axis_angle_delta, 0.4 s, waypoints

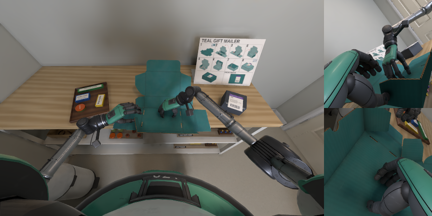R 448 -16 18, 0 0 -100, 3 100 0, 45, tips 14 17 125, 21 76 126, 4 77 125, -12 77 122, -27 80 109. L 393 149 89, 36 -70 -62, -29 55 -78, 46, tips 15 -16 125, 22 -77 125, 4 -77 126, -12 -77 122, -28 -80 110. Base. Head 2 50. Camera 100 4 561, 60 3 -80, 4 -100 0

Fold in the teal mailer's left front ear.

right position: -0.3 -0.3 -1.3; rotation: 0.07 0.88 -0.47 0.5; gripper: 5.1; thumb: 0.5 -0.5 0.0; index: 0.0 0.2 0.0; middle: 0.0 0.0 0.0; ring: 0.0 0.0 0.0; little: 0.0 0.0 0.0
left position: -0.3 -3.4 -0.1; rotation: 0.21 0.07 -0.98 8.8; gripper: 4.5; thumb: -0.1 -0.1 0.0; middle: 0.0 0.0 0.0; ring: 0.0 0.0 0.0; little: 0.0 0.0 0.0
base: 0.0 0.0 0.0
